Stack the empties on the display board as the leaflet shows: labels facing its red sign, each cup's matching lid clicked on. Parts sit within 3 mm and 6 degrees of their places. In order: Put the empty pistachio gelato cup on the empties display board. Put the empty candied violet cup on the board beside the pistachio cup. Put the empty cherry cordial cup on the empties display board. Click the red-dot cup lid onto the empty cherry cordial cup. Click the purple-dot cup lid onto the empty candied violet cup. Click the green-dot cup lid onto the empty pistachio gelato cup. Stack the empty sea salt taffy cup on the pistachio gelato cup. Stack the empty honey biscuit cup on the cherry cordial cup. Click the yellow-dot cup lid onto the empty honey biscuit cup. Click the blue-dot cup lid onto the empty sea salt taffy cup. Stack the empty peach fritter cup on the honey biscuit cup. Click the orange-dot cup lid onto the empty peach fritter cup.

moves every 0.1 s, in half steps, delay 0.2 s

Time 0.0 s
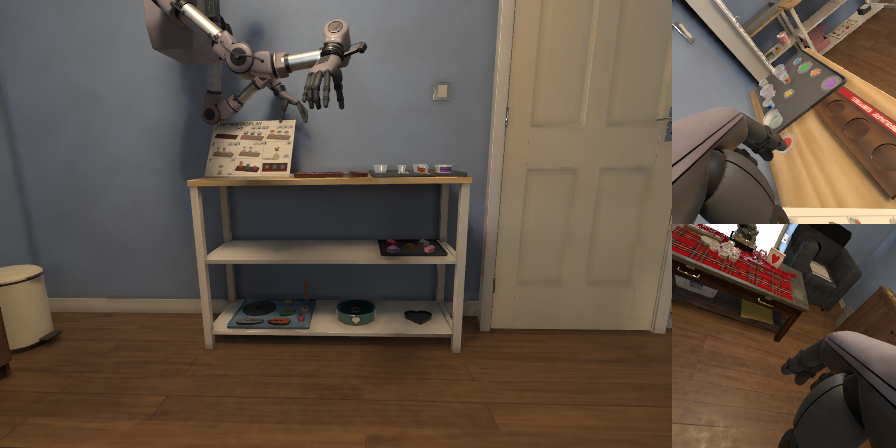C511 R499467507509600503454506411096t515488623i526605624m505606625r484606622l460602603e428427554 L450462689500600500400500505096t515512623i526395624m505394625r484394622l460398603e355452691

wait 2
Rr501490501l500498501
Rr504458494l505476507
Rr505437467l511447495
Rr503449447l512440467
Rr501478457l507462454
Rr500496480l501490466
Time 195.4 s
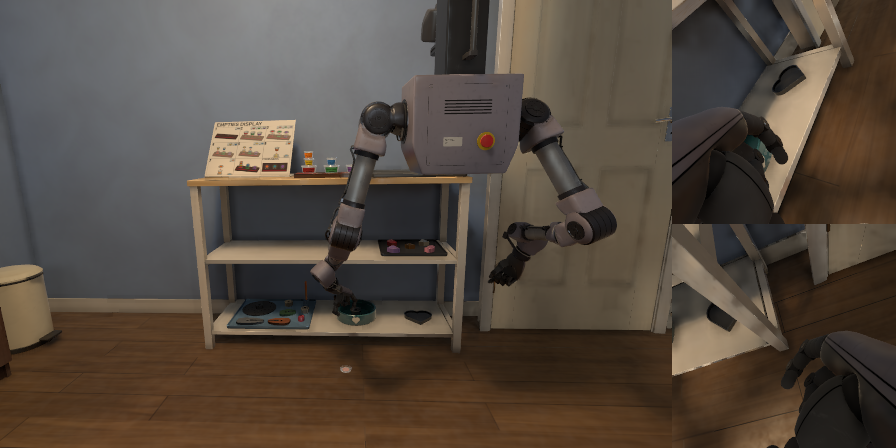C511 R647624574421558483535566566034t515513611i524580612m505544574r489540566l473537560e673550488 L506662590500600500431500428038t516490615i524417616m505457574r489460566l473462559e507561516

R500542500e500540500 L500542500e500540500
R500542500e500542500 L500542500e500540500
R500540500e500542500 L500540500e500542497
R500542500e500542500 L500542500e500542500
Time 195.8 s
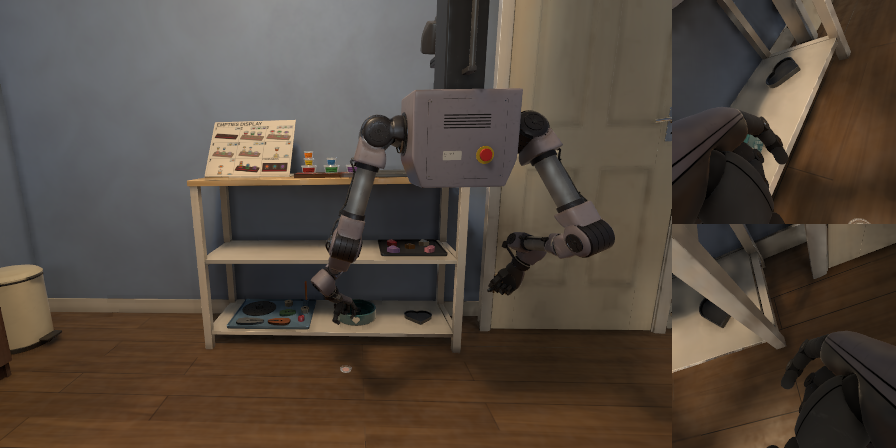C511 R647634574421558483535566566034t515513611i524580612m505544574r489540566l473537560e673559488 L506671590500600500431500428038t516490615i524417616m505457574r489460566l473462559e507570516

R500542500e500542500 L500542500e500542500
R500544500e500544500 L500544500e500544500
R500540500e501542499 L500540500e500542497
R500542500e500542500 L500542500e500542500
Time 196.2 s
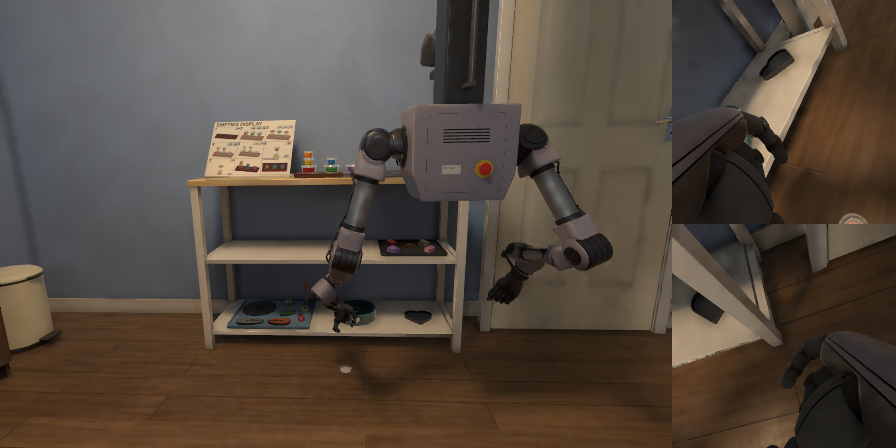C511 R647643574420558483535566566034t515513611i524580612m505544574r489540566l473537560e673569488 L506680590500600500431500428038t516490615i524417616m505457574r489460566l473462559e507579516

R500542500e499542501 L500542500e501542501
R500542500e500542500 L500540500e500542500
R500538500e501540499 L500538500e500540497
R500542500e500542500 L500544500e501542501
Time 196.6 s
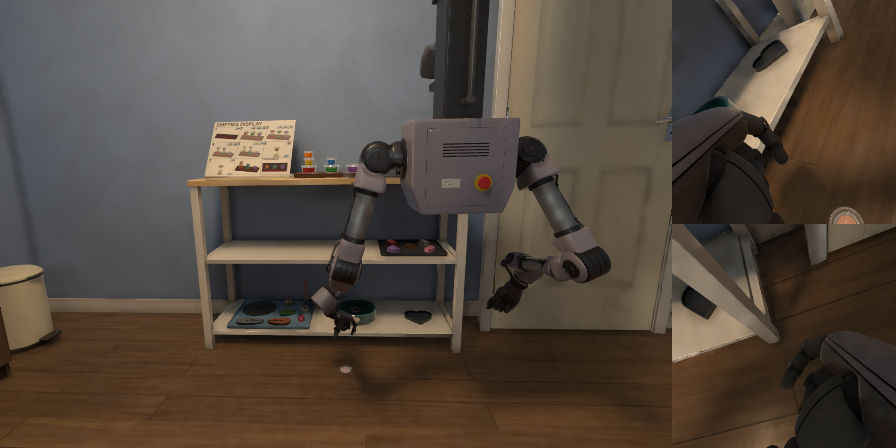C511 R647652574421558483535566566034t515513611i524580612m505544574r489540566l473537560e673578488 L506690590500600500431500428038t516490615i524417616m505457574r489460566l473462559e507588516

R500542500e500542500 L500544500e500542500
R500542500e500542500 L500540500e499542499
R500542500e500540500 L500540500e500540500
R500542500e500540500 L500542500e500540500
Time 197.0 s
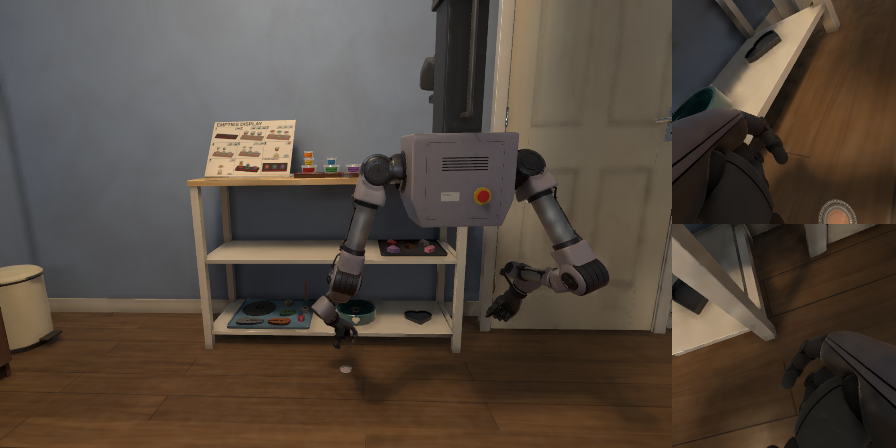C511 R647661574420558483535566566034t515513611i524580612m505544574r489540566l473537560e673587488 L506699590500600500431500428038t516490615i524417616m505457574r489460566l473462559e507597516

R500540500e500540500 L500540500e500542500
R500540500e500540500 L500540500e500540500
R500538500e501540499 L500540500e500540497
R500532500e505538497 L500532500e498540493
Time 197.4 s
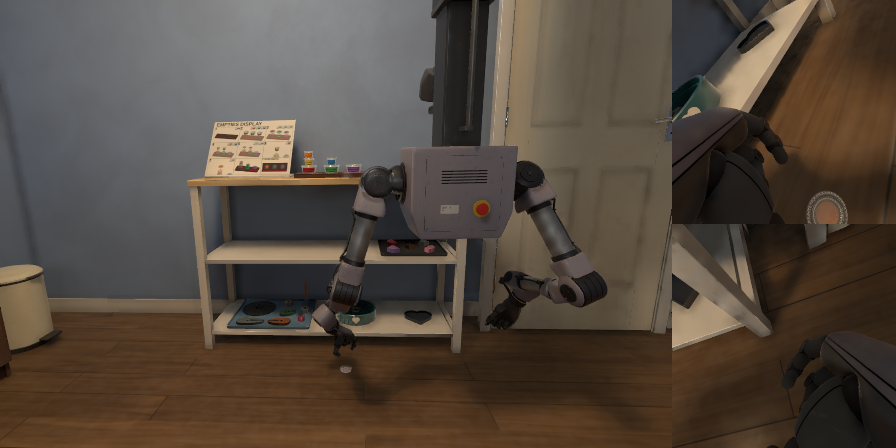C511 R647670574420558483535566566034t515513611i524580612m505544574r489540566l473537560e673596488 L506707590500600500431500428038t516490615i524417616m505457574r489460566l473462559e507606516

R500524500e505532497 L500524500e498534490
R500518500e504522498 L500518500e500522494
Le500510500
hold
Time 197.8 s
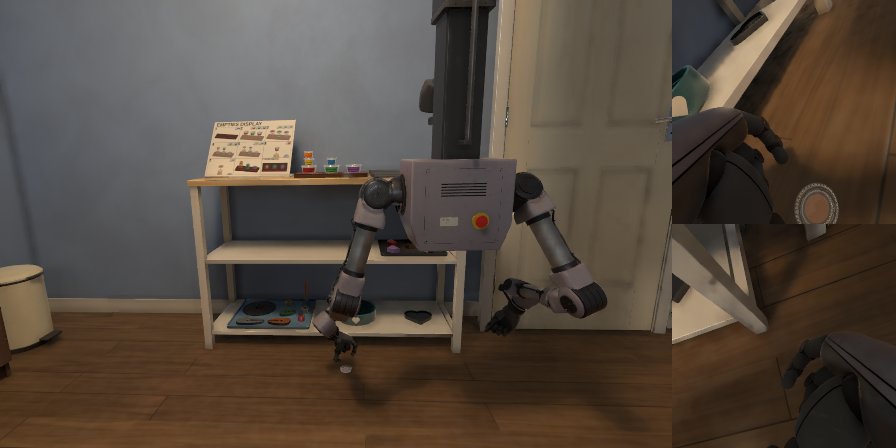C511 R647676574421558483535566566034t515513611i524580612m505544574r489540566l473537560e674604487 L506714590500600500431500428038t516490615i524417616m505457574r489460566l473462559e506615515

L500502500
R500502500
hold
hold
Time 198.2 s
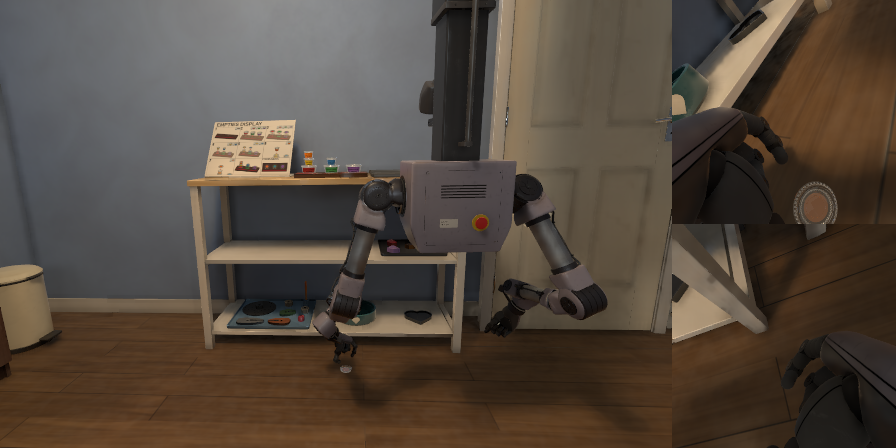C511 R647676574421558483535566566034t515513611i524580612m505544574r489540566l473537560e674605487 L506714590500600500431500428038t516490615i524417616m505457574r489460566l473462559e506616515

L500512497t500499500i500501500
L500524494t500493499i500507499m500500499r500500499l500500499
L502528494t500499498i500501498m500499500r500499500l500500501
L504526496501502501500t500496499i500504499m500500499l500499500
L503524497t500490499i499509498m500500497r500500498l500500498
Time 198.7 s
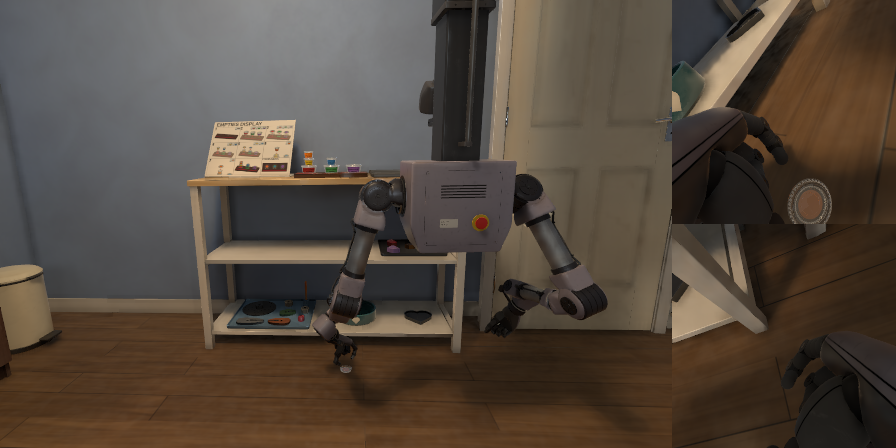C511 R647677574421558483535566566034t515513611i524580612m505544574r489540566l473537560e674605487 L506717589500600500431500428035t516488615i524419616m505457574r489460566l473462559e507616516

L499522499500500500500t500501499i500499499m500500501r500501500l500501500
L497516500l500501501
L499512501m500500502
hold
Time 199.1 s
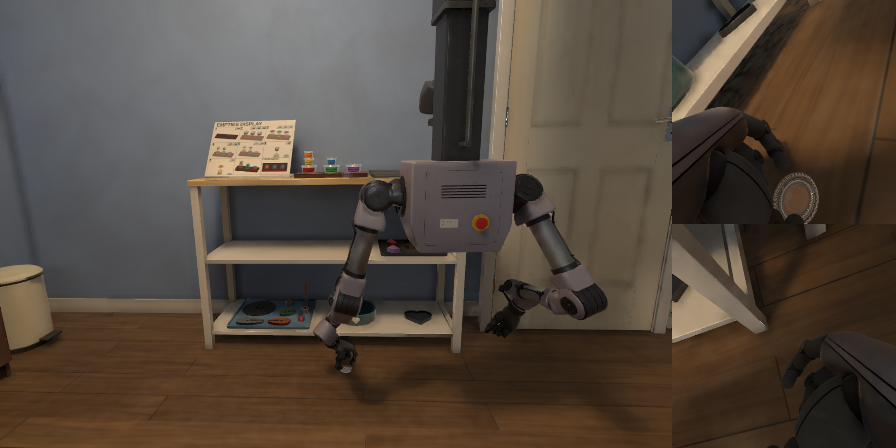C511 R647677574421558483535566566034t515513611i524580612m505544574r489540566l473537560e674605487 L507722589500600500430500429025t516481613i523426614m505456572r489460565l473462558e508617520

hold
hold
hold
L500504497
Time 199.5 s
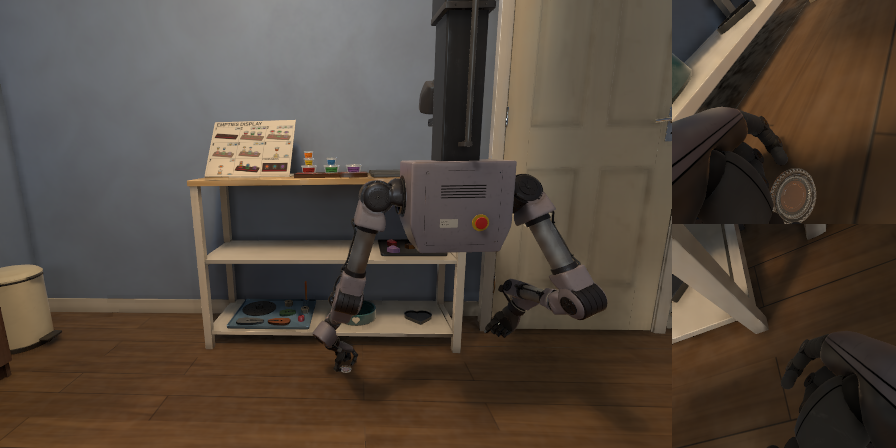C511 R647677574421558483535566566034t515513611i524580612m505544574r489540566l473537560e674605487 L507724589500600500430500428035t515487612i524420614m505456574r489460566l473463560e508617522

L499506499
L500504500
L500504500
hold
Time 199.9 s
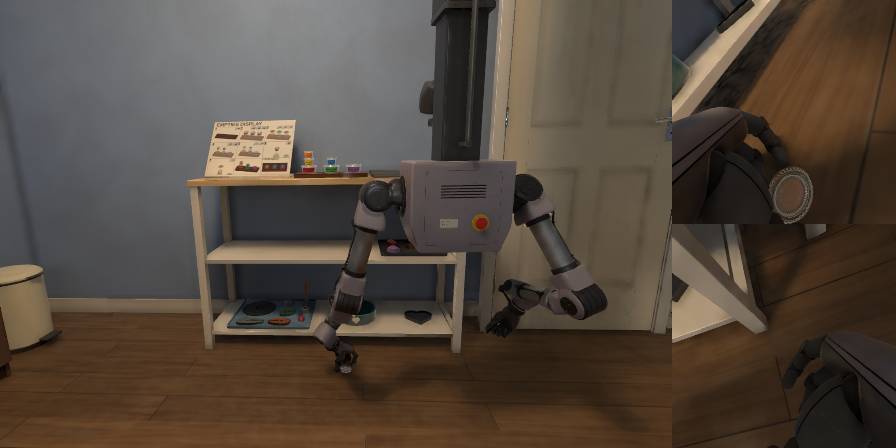C511 R647677574421558483535566566034t515513611i524580612m505544574r489540566l473537560e674605487 L506724589500600500430500428035t515487612i524420614m505456574r489460566l473463560e508617523

L500502500
L500502500
L501504501
hold
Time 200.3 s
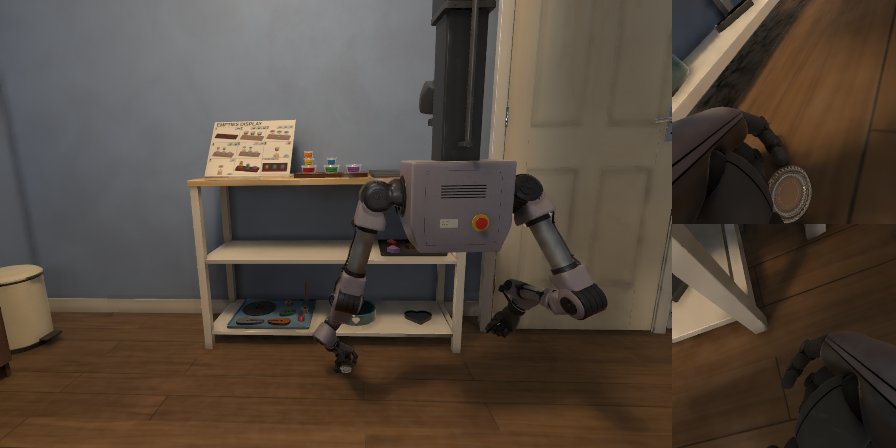C511 R647677574421558483535566566034t515513611i524580612m505544574r489540566l473537560e674605487 L506725589500600500430500428035t515487612i524420614m505456574r489460566l473463560e508617523

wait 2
L499500499
hold
L499502501
L499504504
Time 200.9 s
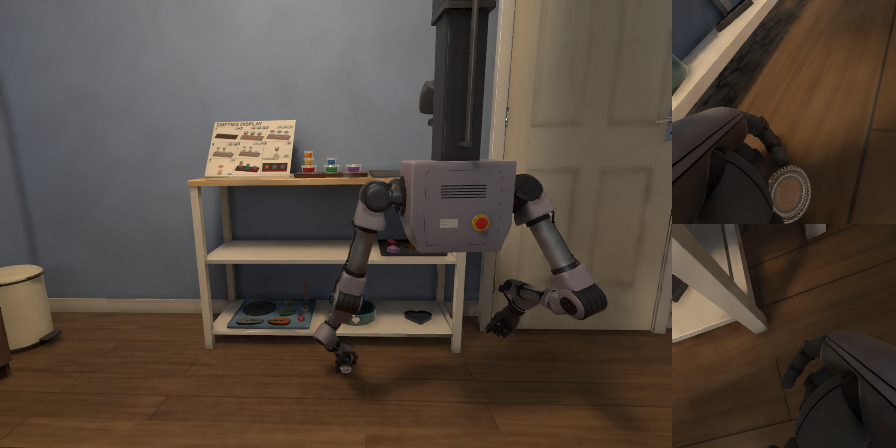C511 R647677574421558483535566566034t515513611i524580612m505544574r489540566l473537560e674605487 L507725589500600500430500428035t515487612i524420614m505456574r489460566l473463560e508617524

L500504503
L500504500
hold
hold
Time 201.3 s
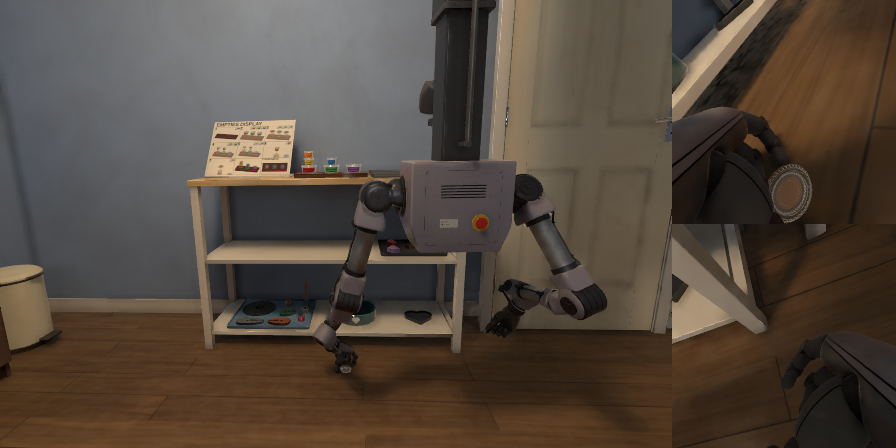C511 R647677574421558483535566566034t515513611i524580612m505544574r489540566l473537560e674605487 L506726589500600500430500428035t515487612i524420614m505456574r489460566l473463560e508617525

hold
hold
Lt500501500
Li500499500
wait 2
L500504500499498501500t500497496i500503496
Lt500495496i500505496
L500504500t500495497i500506497
Lt500496499i500505499
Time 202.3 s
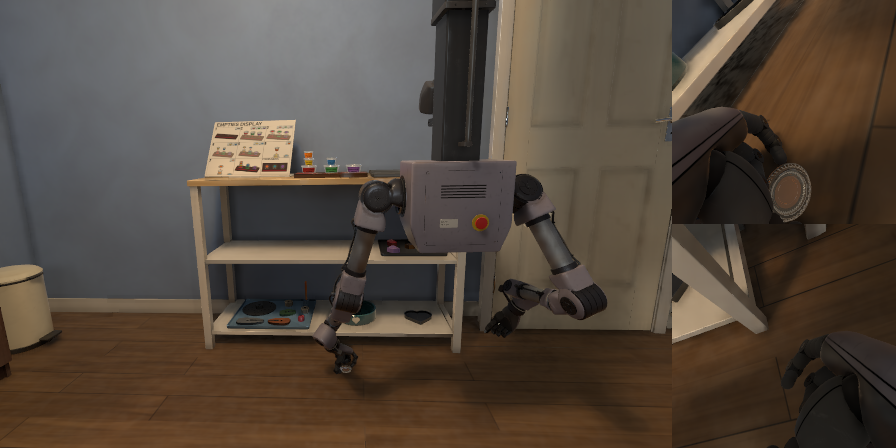C511 R647677574421558483535566566034t515513611i524580612m505544574r489540566l473537560e674605487 L506727589500600500431500428032t516486610i524421611m505456574r489460566l473463560e508617526

Lt500497500i500501500
Lt500493499i500504499m500500499r500499499l500499499
L500498500t501488498i500509497m500500497r500500497l500500498
Lt501486497i499513496l500500497
L500496500m500500497r500500497
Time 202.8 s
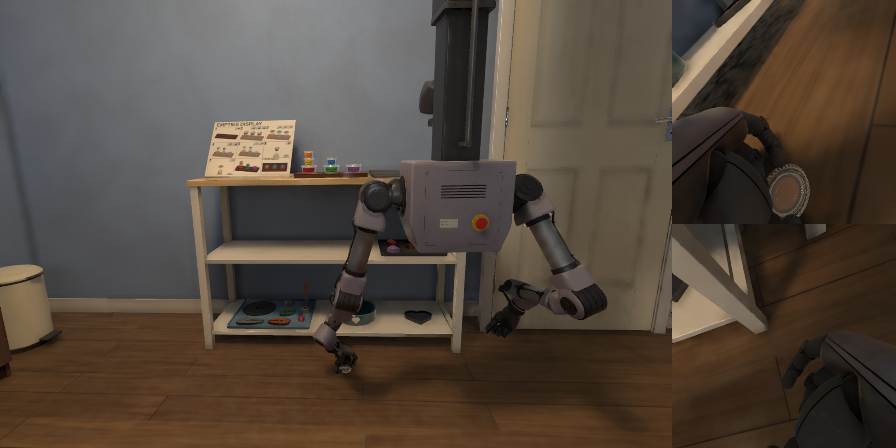C511 R647677574421558483535566566034t515513611i524580612m505544574r489540566l473537560e674605487 L506727589499600500431499428027t515482608i524425610m505456574r489460566l473463560e509617526

L500494500t502486496m500500497r500500497l500500498
L500488500t503486496m500500497l500500498
L500482497i499513495m500500497r500500497l500500498
L500474497
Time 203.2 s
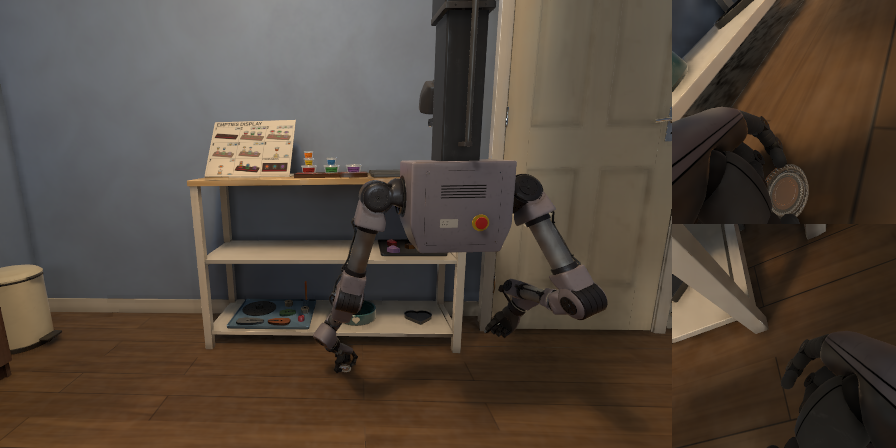C511 R647677574421558483535566566034t515513611i524580612m505544574r489540566l473537560e674605487 L506726589500600500431500428026t514481609i523425610m505456570r489460561l473463556e509617525

L500468500m500500497r500499497l500499498
L500466500
L500470500m500500497l500499498
L500482500r500499499l500499498
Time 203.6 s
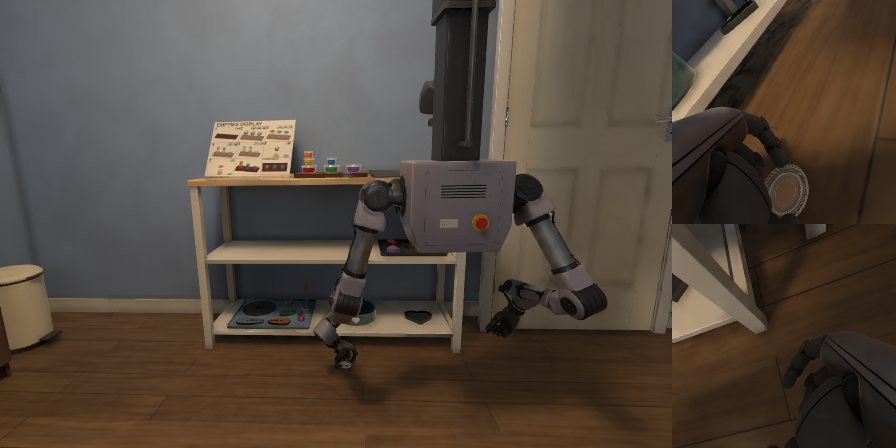C511 R647677574420558483535566566034t515513611i524580612m505544574r489540566l473537560e674605487 L506721589499600500431499428026t514481609i523425610m505456567r489460558l473462554e508617519

hold
Lt504486496m500499498r500499499l500499499
hold
hold
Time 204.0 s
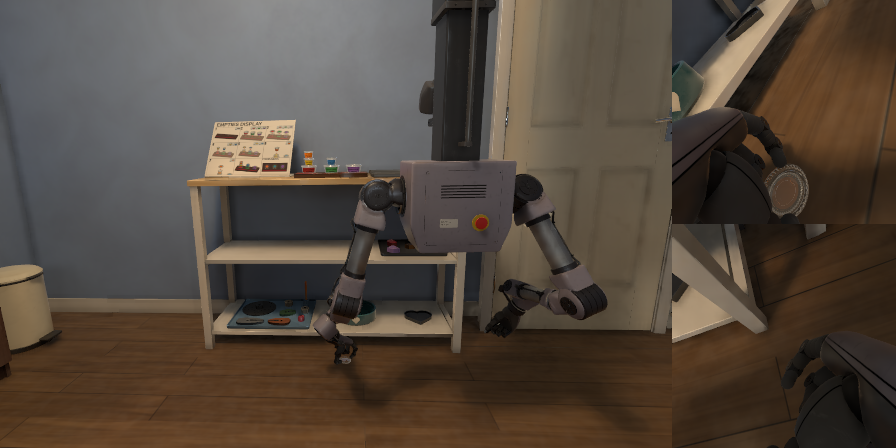C511 R647677574421558483535566566034t515513611i524580612m505544574r489540566l473537560e674605487 L506716589499600500431499428026t514481609i523425610m505456564r488459557l473461552e507616515

R500498500 L500498500
R500492500e500490500 L500490500e500490503
R500484500e500482500 L500484500e500482503
R500478500e497476500 L500478500e500476503
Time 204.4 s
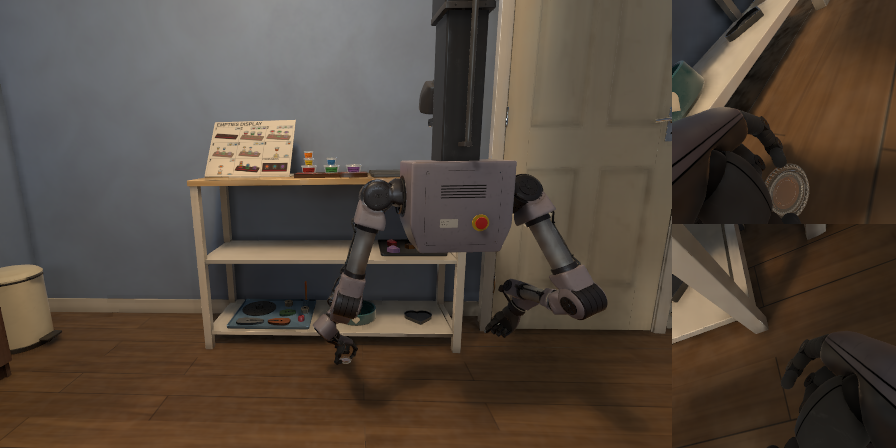C511 R647676574420558483535566566034t515513611i524580612m505544574r489540566l473537560e674605487 L506716589500600500431499428026t515481609i523425610m505455562r488458556l472460551e507616515

R499472501e500472500 L500472500e500472503
R500464500e500464500 L500466500e499464501
R500458500e500460500 L500460500e499460501
R500454500e501456499 L500452500e499456499
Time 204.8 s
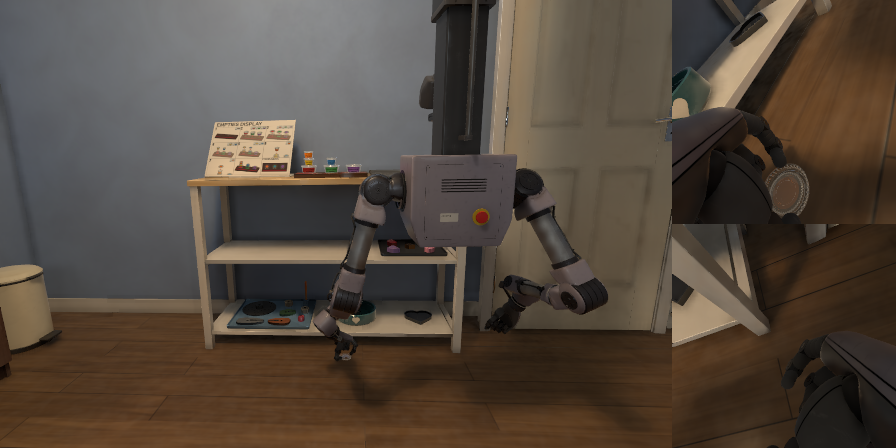C511 R647672574420558483535566566034t515513611i524580612m505544574r489540566l473537560e674600487 L506711589500600500431499428026t515481609i523425610m505455562r488458556l472460551e507611515

R500450500e504454498 L500448500e497456495
R500450500e505454497 L500450500e497458495
R500452500e504456498 L500452500e498458496
R500458500e501458499 L500458500e500460500
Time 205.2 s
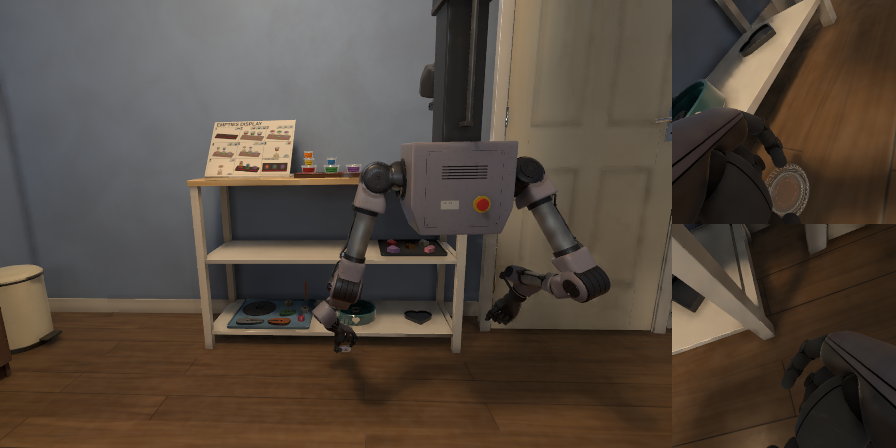C511 R647662574421558483535566566034t515513611i524580612m505544574r489540566l473537560e674591487 L506701589500600500431499428026t515481609i523425610m505455562r488458556l472460551e507602514

R500460500e500458500 L500460500e500460503
R500460500e500458500 L500460500e500458503
R500458500e500458500 L501458501e500458503
R500456500e500458500 L501456501e500458500
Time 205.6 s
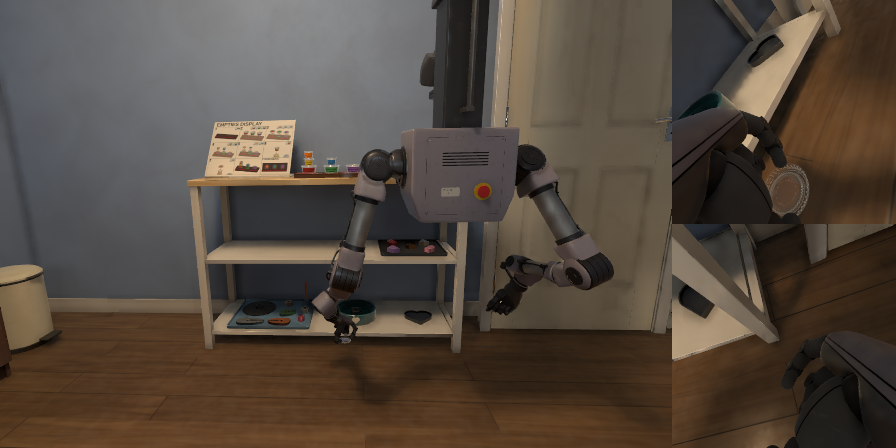C511 R647652574421558483535566566034t515513611i524580612m505544574r489540566l473537560e675581487 L506692589499600500431499428026t515481609i523425610m505455562r488458556l472460551e506593514

R500458500e500458500 L500458500e500458503
R500458500e500458500 L499458499e499456501
R500460500e497458500 L500460500e500458503
R500456500e500456500 L500456500e500456500
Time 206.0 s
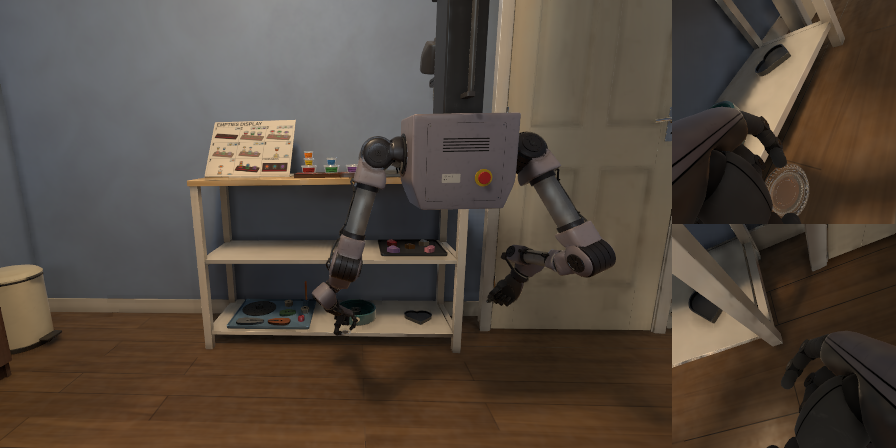C511 R647644574421558483535566566034t515513611i524580612m505544574r489540566l473537560e675572487 L506683589500600500431499428026t515481609i523425610m505455562r488458556l472460551e507584514

R500454500e501456499 L500454500e499456499
R500456500e500458500 L500456500e500458500
R500460500e500458500 L500460500e500458503
R500456500e500456500 L500456500e499458501
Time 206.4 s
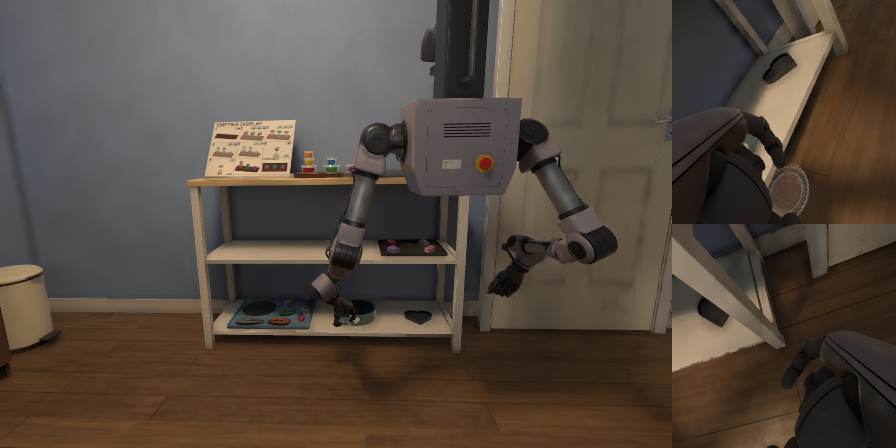C511 R647633574421558483535566566034t515513611i524580612m505544574r489540566l473537560e675563487 L506673589499600500431499428026t515481609i523425610m505455562r488458556l472460551e506574514

R500458500e500458500 L500458500e499458501
R500458500e499458499 L500458500e500458503
R500458500e500458500 L500458500e500458500
R500458500e500458500 L500458500e500458500
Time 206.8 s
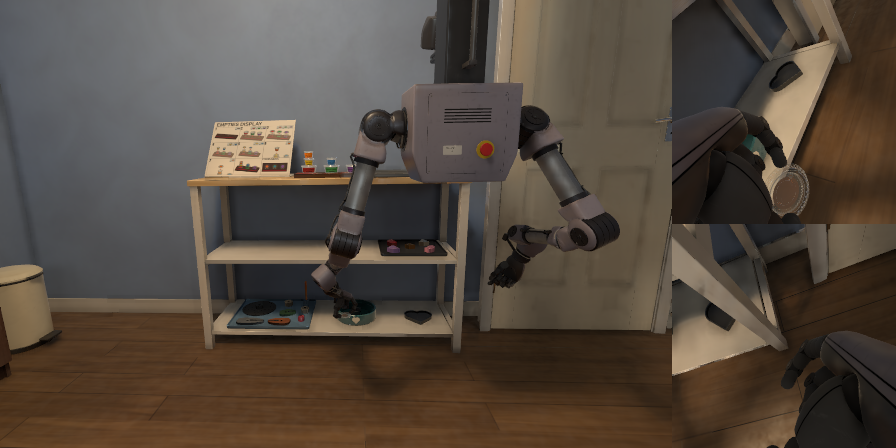C511 R647624574421558483535566566034t515513611i524580612m505544574r489540566l473537560e675553487 L506664589500600500431499428026t515481609i523425610m505455562r488458556l472460551e506565514

R500460500e500458500 L500458500e500458503
R500458500e500458500 L500458500e500458503
R500456500e500456500 L500456500e500458500
R500454500e501456499 L500454500e500456500
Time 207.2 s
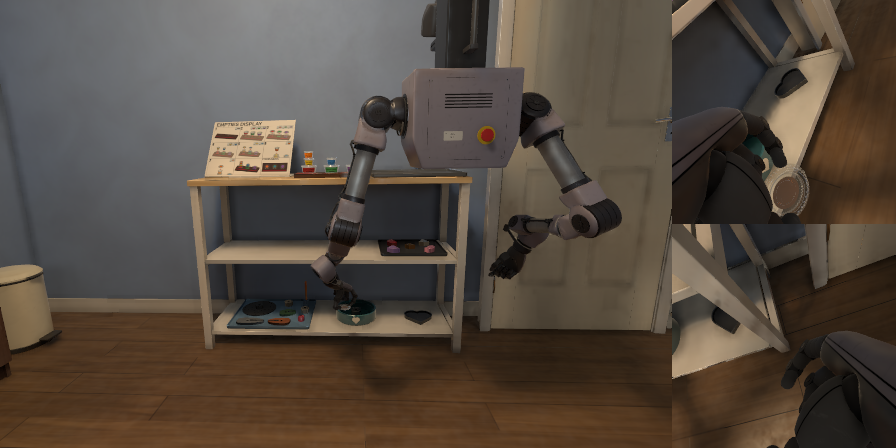C511 R647615574421558483535566566034t515513611i524580612m505544574r489540566l473537560e675544487 L506655589499600500431499428026t515481609i523425610m505455562r488458556l472460551e506556514

R500456500e500458500 L500456500e500458500
R500460500e499458499 L500460500e500458503
R500458500e500458500 L500458500e499458501
R500458500e500458500 L500458500e500458500
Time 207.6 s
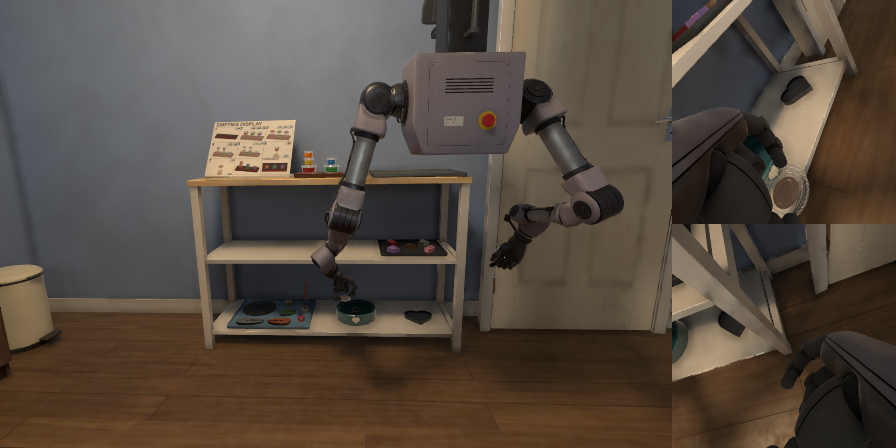C511 R647605574421558483535566566034t515513611i524580612m505544574r489540566l473537560e675535487 L506645589499600500431499428026t515481609i523425610m505455562r488458556l472460551e506546514

R500456500e500456500 L500456500e500458500
R500460500e497458500 L500460500e500458503
R500456500e500458500 L500458500e499458501
R500460500e500460500 L500460500e500460500
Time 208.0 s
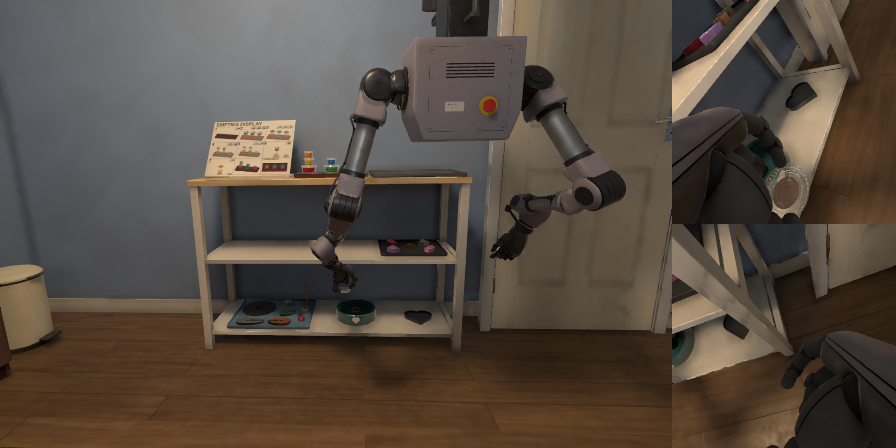C511 R647596574421558483535566566034t515513611i524580612m505544574r489540566l473537560e675526487 L506636589499600500431499428026t515481609i523425610m505455562r488458556l472460551e506537514

R500460500e500460500 L501460499e500460500
R500460500e500460500 L501460499e500458503
R500460500e497458500 L500458500e500458503
R500462500e496460502 L499462501e500458506
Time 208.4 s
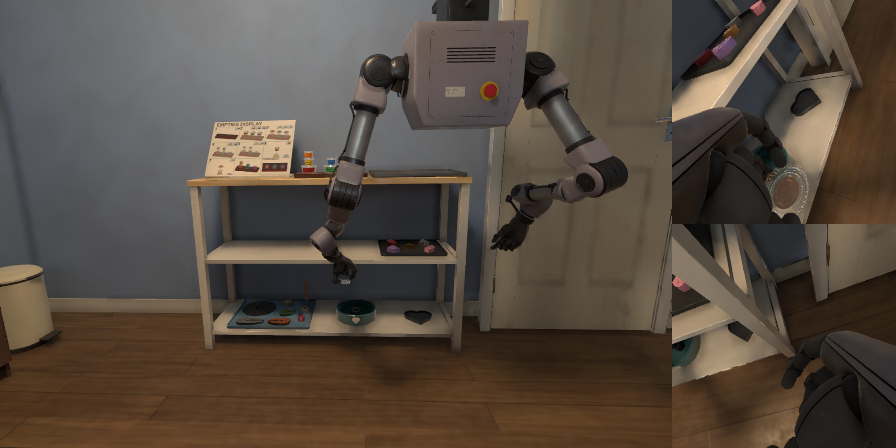C511 R647587574421558483535566566034t515513611i524580612m505544574r489540566l473537560e675517487 L506627589499600500431499428026t515481609i523425610m505455562r488458556l472460551e507528514

R500468500e495462503 L500468500e502460510
R500474500e496470502 L500474500e502468507
R500482500e497482500 L500482500e500480503
R500488500e500490500 L500488500e500490500
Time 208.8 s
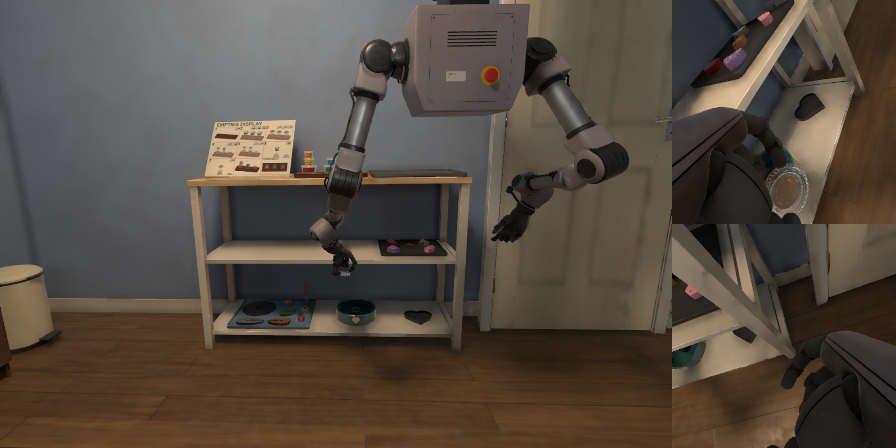C511 R647579574421558483535566566034t515513611i524580612m505544574r489540566l473537560e674508487 L506619589500600500431499428026t515481609i523425610m505455562r488458556l472460551e507519515

hold
hold
R500498500
hold
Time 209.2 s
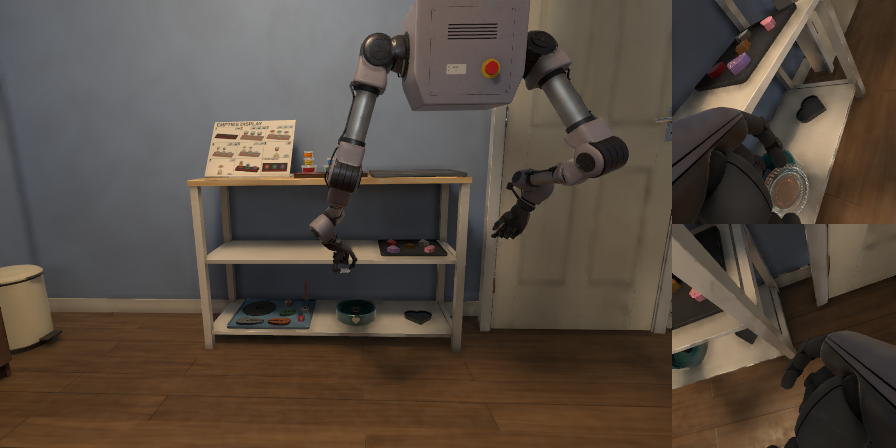C511 R647577574421558483535566566034t515513611i524580612m505544574r489540566l473537560e674505487 L506617589499600500431499428026t515481609i523425610m505455562r488458556l472460551e507516515

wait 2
R500494500 L500494500
R500488500e500488500 L500488500e500488500
R500480500e497478500 L501480499e500476503
R499470501e497468500 L500470500e500468503
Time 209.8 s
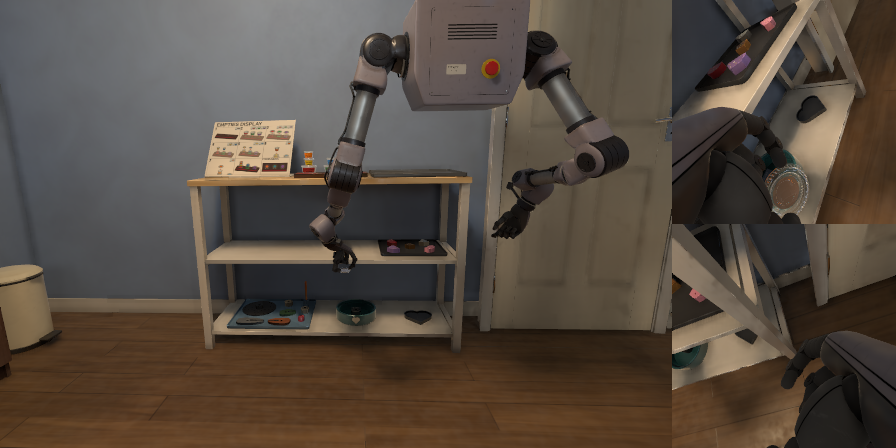C511 R647576574421558483535566566034t515513611i524580612m505544574r489540566l473537560e674505487 L506616589500600500431499428026t515481609i523425610m505455562r488458556l472460551e507516515

R499462501e500462500 L500462500e499462501
R500454500e501456499 L500454500e499456499
R501448499e505454497 L500448500e497456495
R500446500e505454497 L500448500t504486496r500499500l500499500e497456492
